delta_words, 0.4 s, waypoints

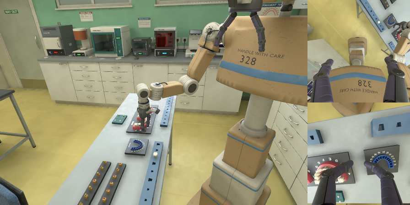R -61 591 820, 2 100 6, -35 7 -94, 26, tips 0 -22 146, 0 21 147. L 274 104 593, 0 100 0, -67 0 75, 126, tips 0 75 146, 0 -74 147. Base. Camera 679, -1 46 89, 100 3 0

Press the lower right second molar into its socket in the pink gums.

R right 29 near 94 tipnear 2 cw 43 tipleft 1 close 1t500501500i500500500 L right 0 B500500500
